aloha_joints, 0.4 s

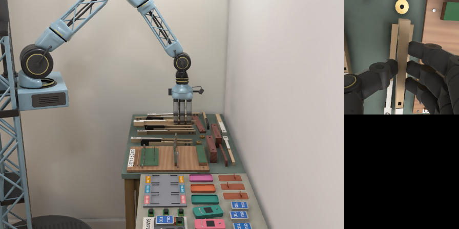R joints -2 43 -15 106 12 33 88, 693 -130 125, -1 -7 -100, -31 -95 7, 7, tips 0 -15 175, 30 15 177, 0 14 177, -30 14 177. Torso joints 582. Camera 5 -2009 833, 30 90 -32, 95 -32 0
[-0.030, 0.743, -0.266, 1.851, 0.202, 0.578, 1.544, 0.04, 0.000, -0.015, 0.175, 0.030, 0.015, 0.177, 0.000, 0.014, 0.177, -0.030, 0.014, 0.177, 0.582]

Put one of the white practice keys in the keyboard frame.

[0.134, 0.770, -0.266, 1.797, 0.190, 0.602, 1.389, 0.00, 0.000, 0.011, 0.161, 0.030, 0.000, 0.172, 0.000, 0.000, 0.172, -0.030, -0.001, 0.171, 0.582]
